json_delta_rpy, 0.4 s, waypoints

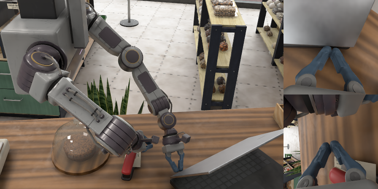R 327 -13 72, 50 57 -65, 25 -81 -53, 0. L 439 -95 33, 26 -69 -67, -91 -41 7, 0. Base. Camera 359 -947 922, -5 83 -55, 100 6 0

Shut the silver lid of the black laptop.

{"right": {"position": {"x": 0.0, "y": -0.1, "z": -0.2}}, "left": {"position": {"x": 0.0, "y": 0.0, "z": -2.1}}, "base": {"forward": -0.1, "left": 0.0, "turn_left": 0.0}}
